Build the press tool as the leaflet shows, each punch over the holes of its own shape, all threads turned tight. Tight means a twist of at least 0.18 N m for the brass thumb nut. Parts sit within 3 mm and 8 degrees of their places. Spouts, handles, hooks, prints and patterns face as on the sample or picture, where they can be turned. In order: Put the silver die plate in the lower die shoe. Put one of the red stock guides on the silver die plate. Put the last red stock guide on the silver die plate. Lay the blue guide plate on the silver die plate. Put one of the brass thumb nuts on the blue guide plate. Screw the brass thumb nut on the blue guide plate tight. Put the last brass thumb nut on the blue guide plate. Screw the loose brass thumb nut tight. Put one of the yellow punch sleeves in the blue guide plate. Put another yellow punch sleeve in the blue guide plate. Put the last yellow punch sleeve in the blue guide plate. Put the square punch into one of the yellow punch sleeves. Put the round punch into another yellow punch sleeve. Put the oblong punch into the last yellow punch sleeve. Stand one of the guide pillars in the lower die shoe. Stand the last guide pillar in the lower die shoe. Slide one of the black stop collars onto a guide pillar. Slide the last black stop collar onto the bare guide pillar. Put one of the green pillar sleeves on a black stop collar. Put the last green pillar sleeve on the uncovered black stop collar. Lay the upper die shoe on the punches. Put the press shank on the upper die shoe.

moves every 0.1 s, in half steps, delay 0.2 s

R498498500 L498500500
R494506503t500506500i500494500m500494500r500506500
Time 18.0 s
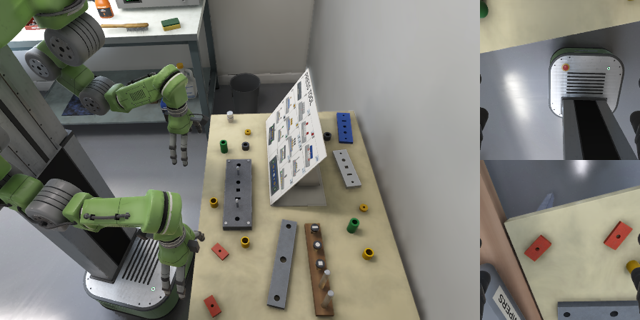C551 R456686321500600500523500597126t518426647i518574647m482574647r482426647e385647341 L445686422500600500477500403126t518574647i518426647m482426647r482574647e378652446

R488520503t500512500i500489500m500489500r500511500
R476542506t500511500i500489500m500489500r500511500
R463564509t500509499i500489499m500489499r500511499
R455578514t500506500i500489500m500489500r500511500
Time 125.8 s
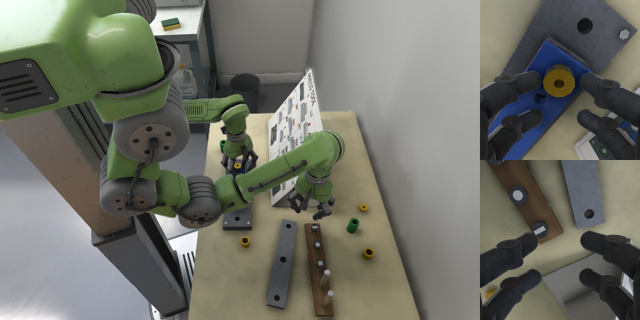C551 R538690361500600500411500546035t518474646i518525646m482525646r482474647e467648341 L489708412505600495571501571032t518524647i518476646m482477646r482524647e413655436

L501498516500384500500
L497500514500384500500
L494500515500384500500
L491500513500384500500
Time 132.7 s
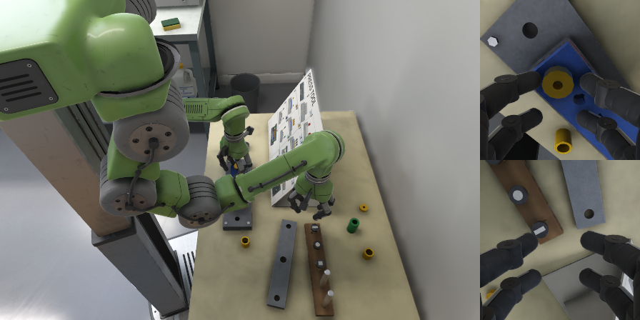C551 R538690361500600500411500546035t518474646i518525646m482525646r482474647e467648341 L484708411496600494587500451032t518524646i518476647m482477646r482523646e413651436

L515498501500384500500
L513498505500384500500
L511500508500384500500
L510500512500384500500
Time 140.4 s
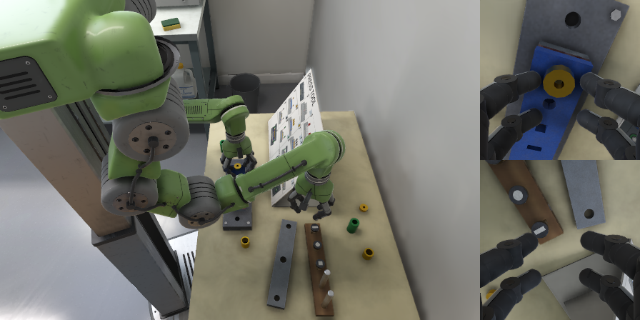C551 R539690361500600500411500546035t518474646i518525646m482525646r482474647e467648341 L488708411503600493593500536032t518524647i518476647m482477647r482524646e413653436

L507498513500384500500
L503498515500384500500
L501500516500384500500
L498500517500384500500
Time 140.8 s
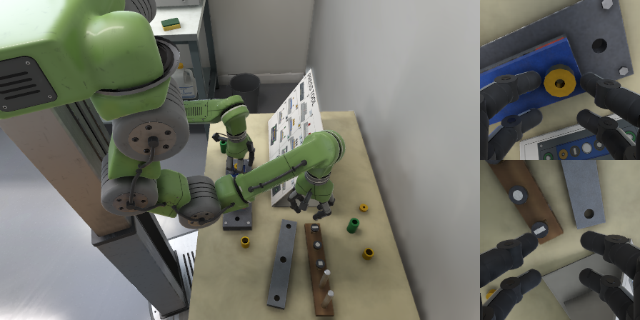C551 R539690361500600500411500546035t518474646i518525646m482525646r482474647e467648341 L491708414507600498532500595032t518524647i518476647m482477647r482524646e413655436

L495498513500384500500
L489500512500384500500
L487500511500384500500
L486500509500384500500
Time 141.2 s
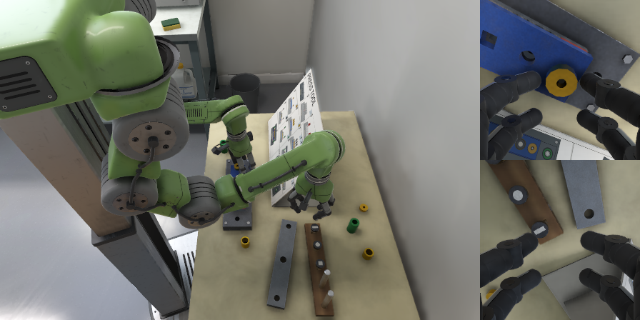C551 R538690361500600500411500546035t518474646i518525646m482525646r482474647e467648341 L490708417506600504448500585032t518524647i518476647m482477647r482524646e413657436

L483500507500386500500
L485498503500400500500
L488498501500418500500
L491500500500452500500
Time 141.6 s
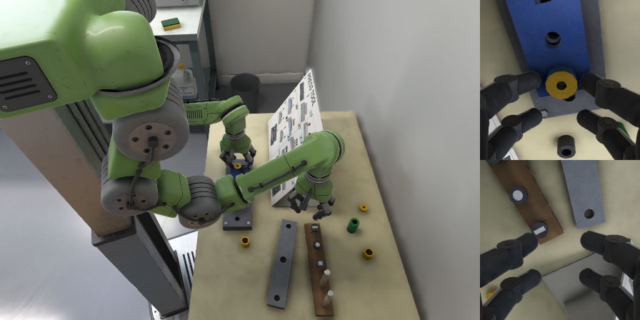C551 R539690361500600500411500546035t518474646i518525646m482525646r482474647e467648341 L487708419501600507400500508032t518524647i518476647m482477647r482524646e413658436

L496500500500484500500
hold
hold
L500498500500508500500t500495500i500505500m500505500r500495500
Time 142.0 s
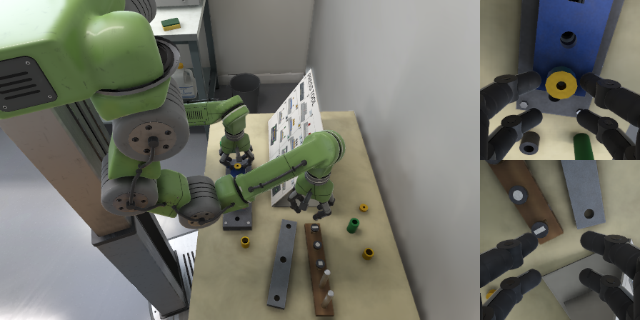C551 R539690361500600500411500546035t518474646i518525646m482525646r482474647e467648341 L486708419499600507401500486032t518524647i518476647m482477647r482524646e413659436

L502498501500516500500
L502500501500520500500t500495500i500505500m500505500
L503500499500526500500t500498500i500505500m500505500r500495500
L505500498500548500500t500497499i500504499m500504499r500496499
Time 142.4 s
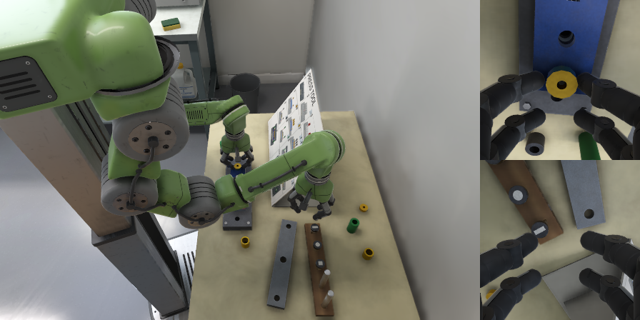C551 R538690361500600500411500546035t518474646i518525646m482525646r482474647e467648341 L486708420499600507400500494025t518520647i518480647m482480647r482520646e414659436

L508500497500574500500t500490496i500513495m500513495r500487495
L511500497500592500500t500482493i500523489m500521490r500479490
L512500495500604500500t500480491i500527486m500523488r500477488
L510500489501608498500m500515492r500485492
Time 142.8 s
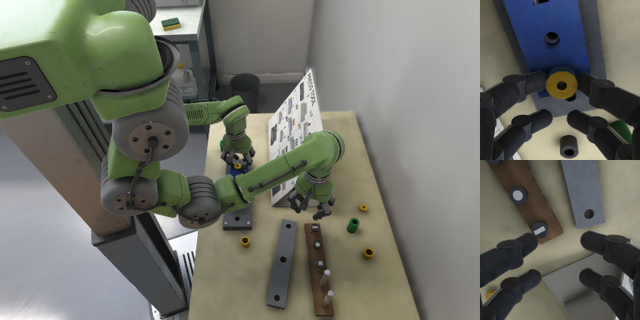C551 R538690361500600500411500546035t518474646i518525646m482525646r482474647e467648341 L488708419502600507407499537020t518519646i518483646m482489644r482511644e414658436

L508500489499610497500t500480492i500527488m500514494r500486494
L506498488498610499500t500481492i500526488m500513494r500487494
L505498487500610500500
L501500485500610500500t500483493i500524489m500511494r500489494
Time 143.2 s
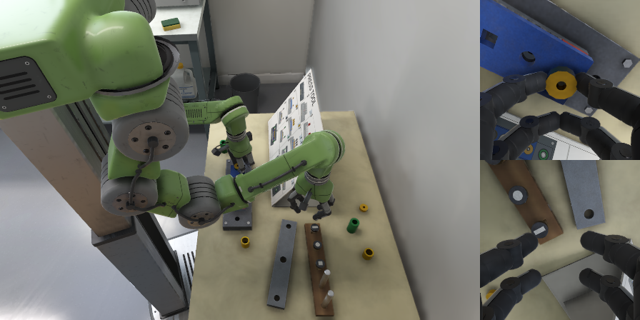C551 R538690361500600500411500546035t518474646i518525646m482525646r482474647e467648341 L490709416507600502473500596018t519517646i518483646m482495642r482506642e413657436

L499500484500610500500t500485494i500523491m500509496r500491496
L494498486500610500500t499486495i500521492m500508497r500492497
L493498487500610500500i500520492m500507497r500493497
L490500488500610500500t499487495i500520492m500507497r500494497
